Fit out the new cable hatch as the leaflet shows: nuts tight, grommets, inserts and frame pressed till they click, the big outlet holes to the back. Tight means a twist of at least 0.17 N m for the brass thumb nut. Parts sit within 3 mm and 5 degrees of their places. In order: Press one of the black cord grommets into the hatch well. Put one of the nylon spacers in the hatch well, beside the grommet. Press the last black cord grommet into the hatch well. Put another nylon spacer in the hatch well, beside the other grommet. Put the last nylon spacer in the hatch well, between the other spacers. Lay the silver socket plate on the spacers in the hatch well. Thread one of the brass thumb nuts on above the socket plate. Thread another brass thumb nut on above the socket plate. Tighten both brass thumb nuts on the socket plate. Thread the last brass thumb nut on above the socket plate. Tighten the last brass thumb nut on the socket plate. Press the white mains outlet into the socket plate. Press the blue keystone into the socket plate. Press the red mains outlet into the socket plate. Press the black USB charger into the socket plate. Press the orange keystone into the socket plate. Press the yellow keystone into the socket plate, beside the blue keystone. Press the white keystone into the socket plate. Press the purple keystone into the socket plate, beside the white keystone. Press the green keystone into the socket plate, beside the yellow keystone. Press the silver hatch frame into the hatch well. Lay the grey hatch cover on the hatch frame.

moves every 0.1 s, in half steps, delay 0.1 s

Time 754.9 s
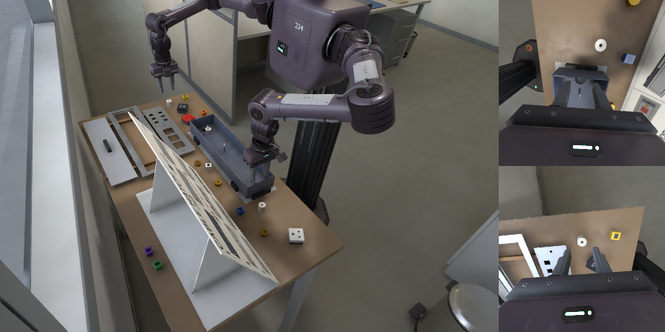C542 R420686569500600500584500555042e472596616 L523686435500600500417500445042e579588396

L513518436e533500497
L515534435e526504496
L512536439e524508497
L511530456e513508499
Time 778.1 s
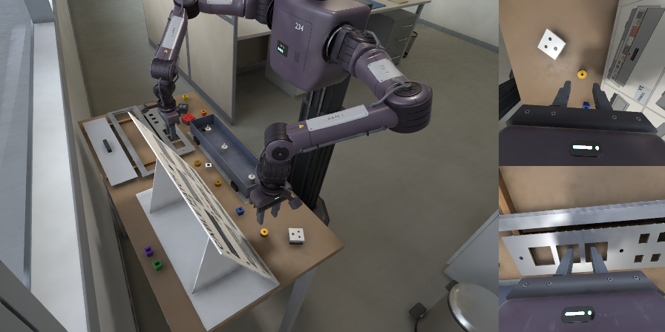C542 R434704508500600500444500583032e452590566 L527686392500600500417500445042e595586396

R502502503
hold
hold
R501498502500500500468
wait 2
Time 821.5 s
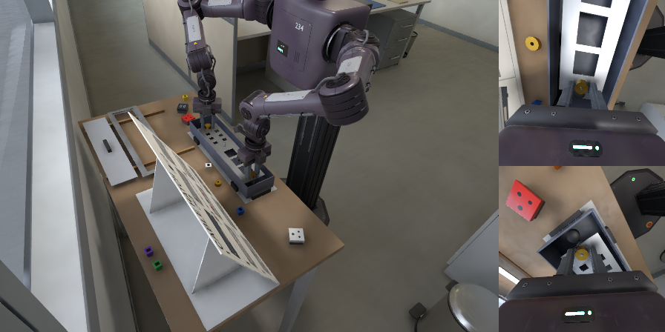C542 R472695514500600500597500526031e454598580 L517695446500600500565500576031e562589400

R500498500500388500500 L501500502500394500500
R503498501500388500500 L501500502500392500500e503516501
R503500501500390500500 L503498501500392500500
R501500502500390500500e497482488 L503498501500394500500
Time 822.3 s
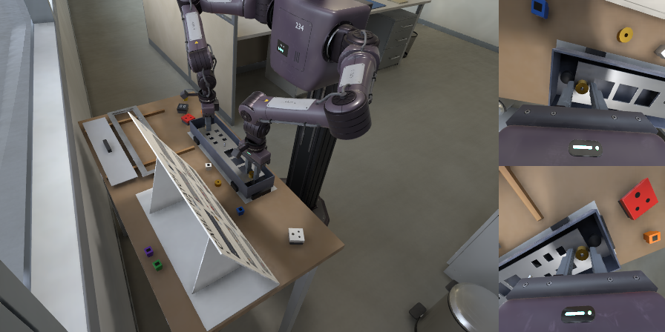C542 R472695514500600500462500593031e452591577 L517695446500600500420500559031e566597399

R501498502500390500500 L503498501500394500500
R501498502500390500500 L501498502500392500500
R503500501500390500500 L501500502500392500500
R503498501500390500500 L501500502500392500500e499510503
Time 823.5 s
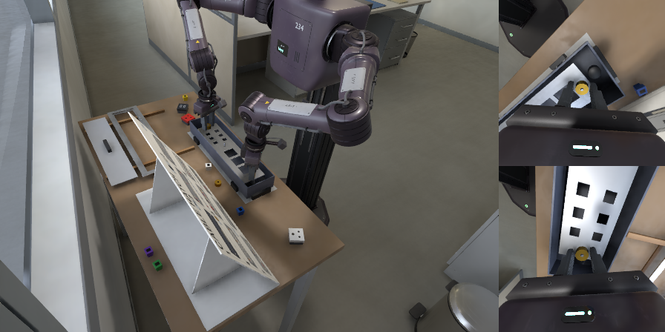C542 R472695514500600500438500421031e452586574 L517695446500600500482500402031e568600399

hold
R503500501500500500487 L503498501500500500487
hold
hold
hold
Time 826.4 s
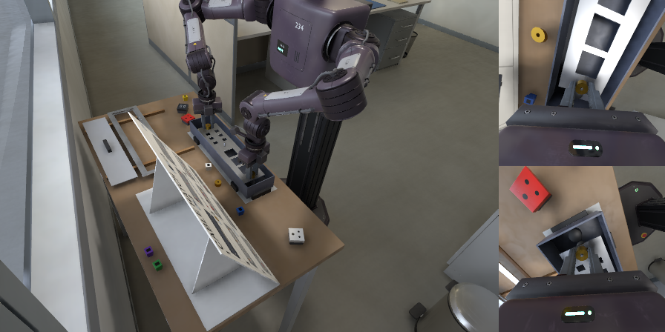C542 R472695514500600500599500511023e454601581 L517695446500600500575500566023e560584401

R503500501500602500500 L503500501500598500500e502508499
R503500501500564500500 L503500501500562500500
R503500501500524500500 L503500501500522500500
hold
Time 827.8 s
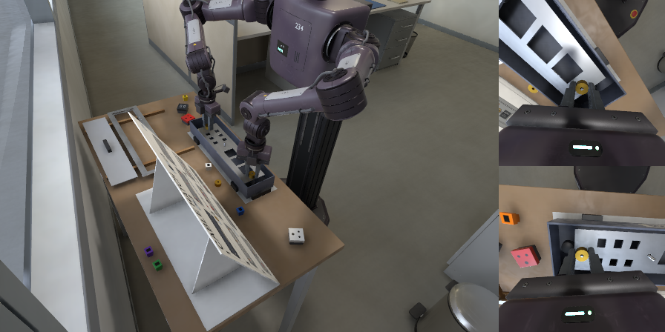C542 R472695515500600500566500425024e455603582 L517695446500600500598500479023e560584401

R502500499500516500500 L503500501500518500500
R502500499500530500500e499498494 L503500501500532500500
R503500501500522500500 L503500501500524500500
L503500501500510500504
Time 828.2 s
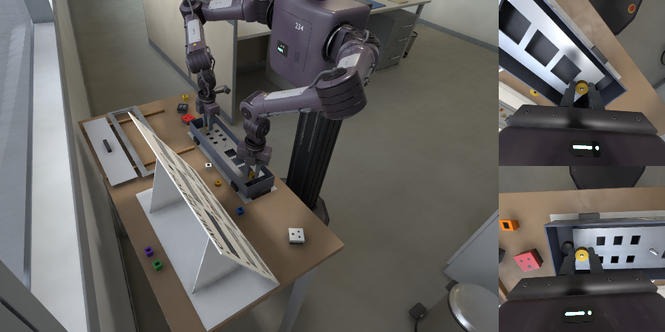C542 R472695514500600500557500418024e455603582 L517695446500600500595500468024e559583402

hold
hold
hold
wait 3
R503500501500500500539 L503500501500502500518
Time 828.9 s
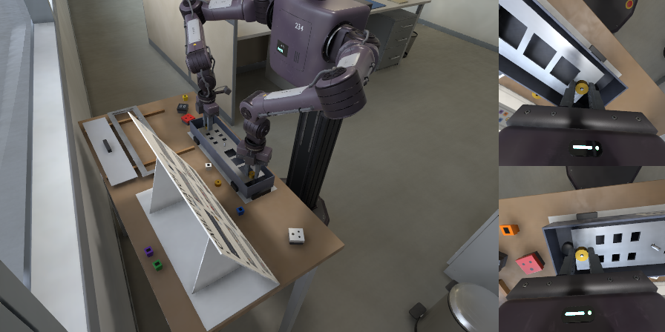C542 R472695515500600500554500416023e455603582 L517695446500600500593500464024e559583402

hold
hold
hold
hold
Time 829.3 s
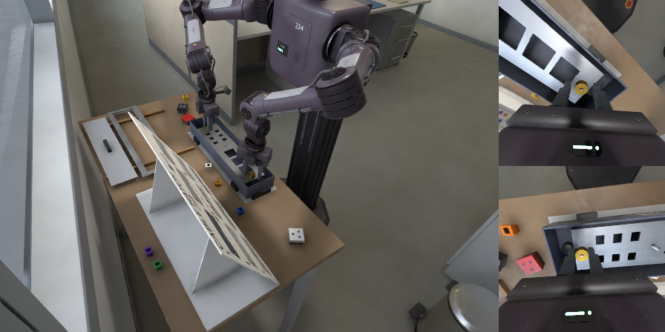C542 R472695515500600500554500416030e455603582 L517695446500600500593500464042e559583402

hold
hold
hold
hold
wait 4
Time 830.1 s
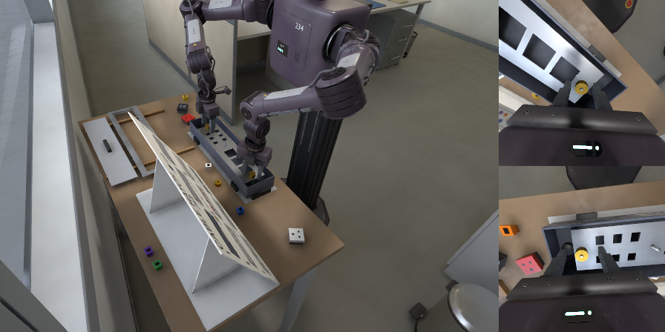C542 R472695514500600500554500416062e455603582 L517695446500600500593500463042e559583402

hold
R501490502 L500492500500496500500
R501476502500498500500e495476496 L496478500500490500500
R500462504500492500500e492456495 L488464500500478500500
R496452512501482502500e494450506 L481454500500462500500
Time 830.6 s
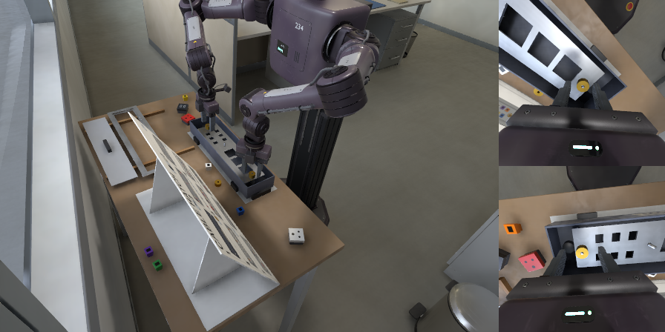C542 R472692515500600500556500417062e455601582 L516692446500600500595500469042e559582402

R491456524501468502500e502462522 L474460499500446500500
R486474534500452500500e509476534 L464478498500432500500
R481490542502440499500e511484545 L457494498500424500500
R476496549502428499500e516486546 L454498497499420498500
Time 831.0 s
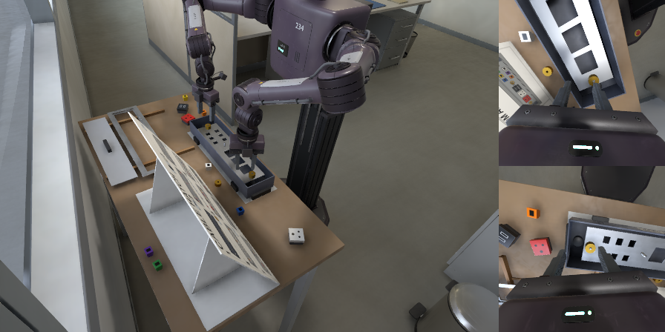C542 R469685520499600500577500437062e455592587 L509685446500600500599500513042e559580402

R474498553500420500500 L454500497500416500500
R475500555500418500500 L454500497498416501500
R475498555500418500500 L457498498498416501500
R475498555500416500500 L457498498500416500500
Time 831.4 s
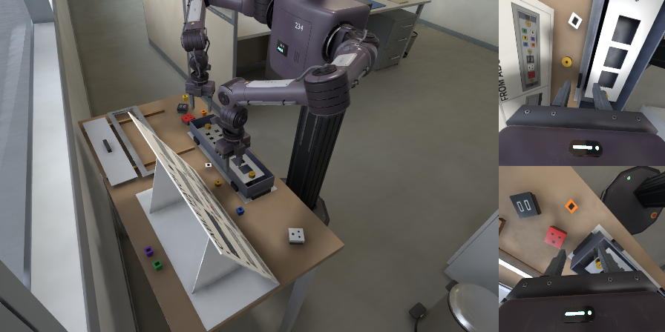C542 R463684532500600500600500492062e460590600 L498685445500600500572500570042e553584405

R474500553502418499500 L458504497501424502500
R474500550503422501500 L465516496500436500500
R478500546501430502500 L474526495500448500500
R483502538500442500500 L485534498498464501500
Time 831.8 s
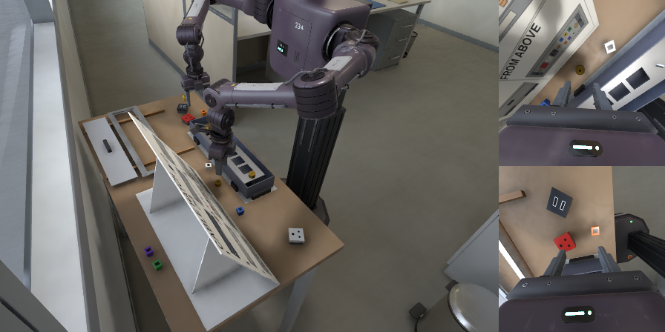C542 R457685544500600500587500550062e467590610 L489688444501600500525499597042e547589408

R489504528500456500500 L493536500499480503500
R493504516500472500500 L497530499501492502500
R498502508501486502500 L501518497
hold
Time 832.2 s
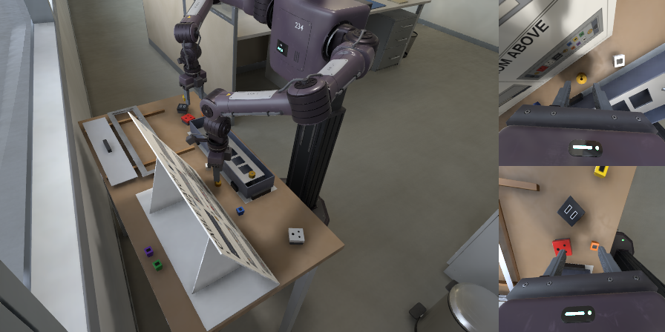C542 R454686549500600500568500573062e471590616 L487695444500600500511500599042e545595410

hold
L503498501
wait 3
R503498498
hold
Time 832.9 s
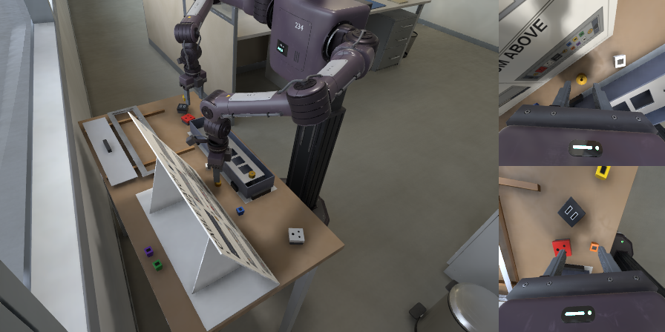C542 R454686549499600500568500573062e471590616 L487695444500600500511500599042e545595410

hold
R502498499
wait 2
L502506499
L502516499498500501500
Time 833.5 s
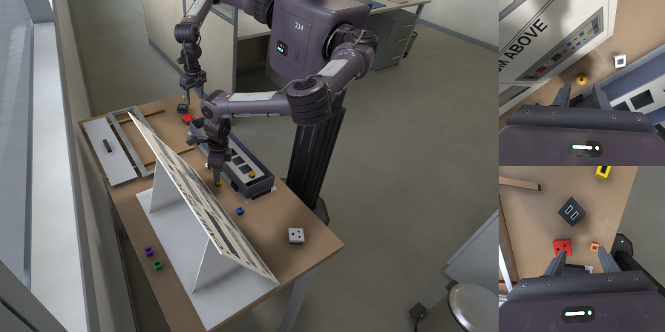C542 R454686549499600500568500573062e471590615 L487696444500600500511500599042e545595410

L502530499
L502538499
L503534498
L502522499
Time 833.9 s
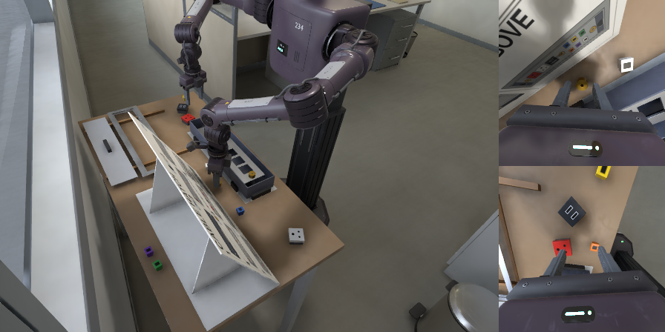C542 R454686549499600500568500573062e471590615 L487703444500600500511500599042e544598411

L503512501
hold
hold
hold
hold
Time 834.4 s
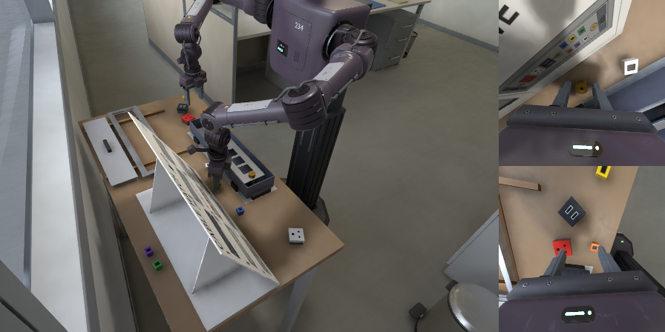C542 R454686549499600500568500573062e471590615 L487705444500600500511500599042e543600412

L503498498
hold
hold
L502498499
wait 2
L503498501500500500460
L503498501500500500460
L502498499500500500460
hold
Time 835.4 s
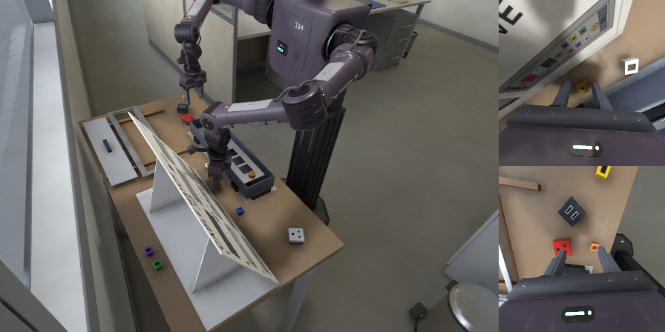C542 R454686549499600500568500573062e471590615 L487705444500600500511500599042e544600412

L504500500
L504500500500500500465
hold
hold
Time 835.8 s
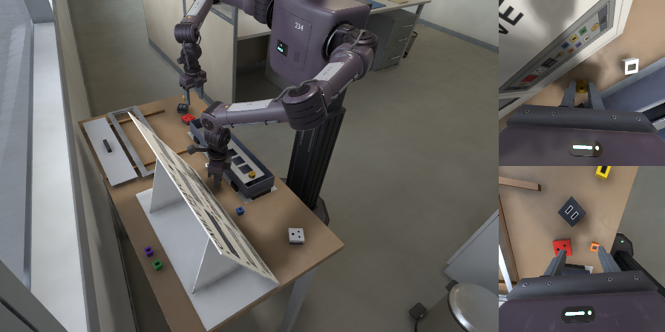C542 R454686549499600500568500573062e471590615 L487705444500600500511500599023e544600412

L503496501
L503482501
L502462503500498500500
L503432517500490500500
L507410538500480500500e495458499
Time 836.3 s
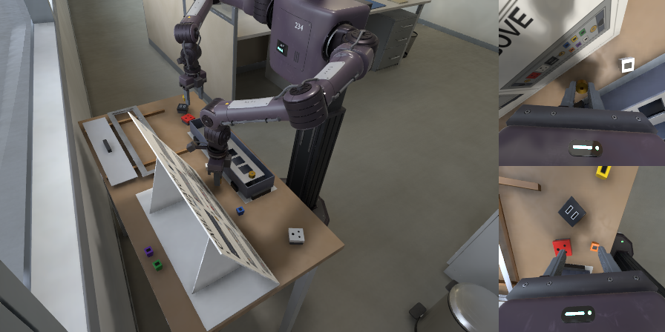C542 R454686549499600500568500573062e471590615 L487701444500600499511501599023e544598411

Re495494496 L507416566500466500500e478452511
L509436593500452500500e461452528
L511466615500440500500e447472548
L514490624502434499500e440488559
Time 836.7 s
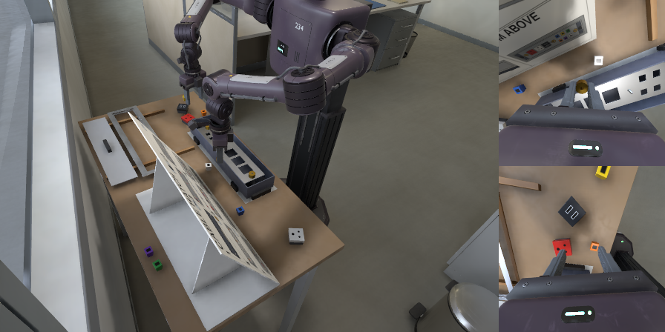C542 R454685549499600500568500573062e471589615 L488684458499600500485500599023e540588413

L512498612502440499500e445494559
L510500587500452500500e453490558
L509502558500468500500e470496539
L506504534501482502500e485504521
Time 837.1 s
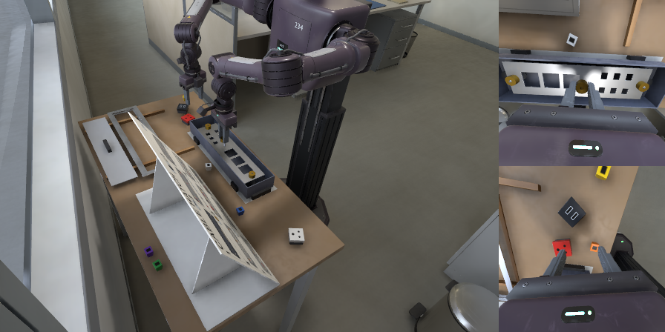C542 R453686549499600500568500573062e471589615 L490683482500600499445501583023e528585426

L504512514503490501500
L504520502
L502518499500500500500
L503514501
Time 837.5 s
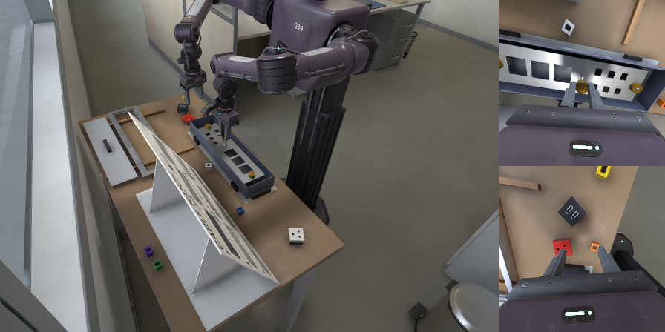C542 R454686549499600500568500573062e471590615 L491686487500600500437500578023e526587429

L503506501
hold
hold
hold
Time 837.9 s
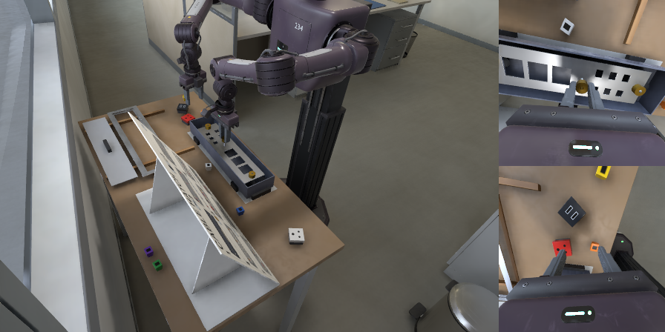C542 R454686549499600500568500573062e471590615 L491688487500600500437500578023e526588429

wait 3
L502506499
L503512498
L504514500
L503512501
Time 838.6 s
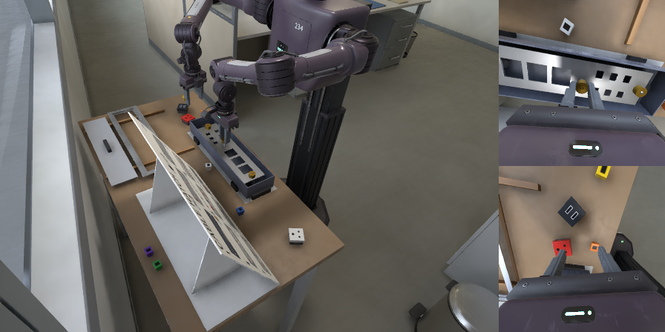C542 R454686549499600500568500573062e471590615 L491689487500600500438500578023e526589429

L502514499
L502514499
L503514501
L503512501
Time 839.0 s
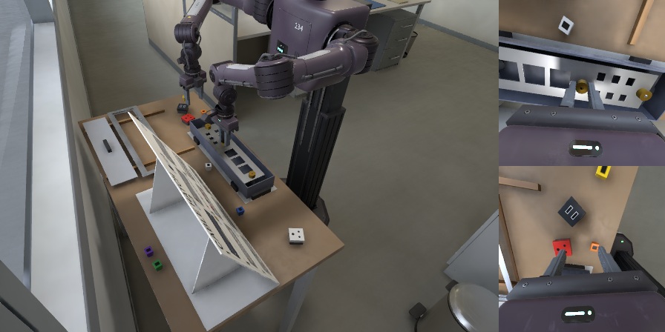C542 R454686549499600500568500573062e471590615 L490692487500600500438500578023e525591430

L503506498
L504504500
hold
hold
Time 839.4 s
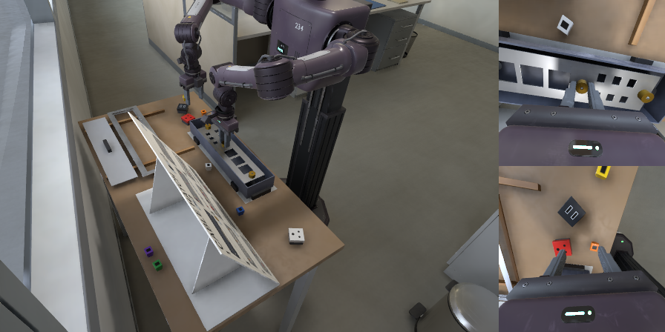C542 R454686549499600500568500573062e471590615 L490694487500600500437500578022e525592430

L503504501500548500500
L503504501500596500500
L503504501500614500500e488460519
L502504499500616500500
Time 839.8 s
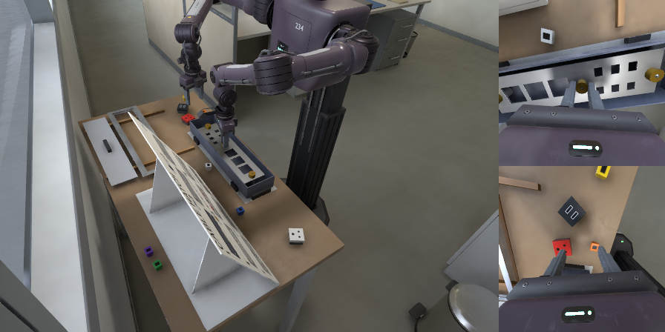C542 R454686549499600500568500573062e471590615 L490694487500600500479500598022e524589431

L502504499500616500500
L502504499500614500500
L502504499500614500500
L502504499500616500500
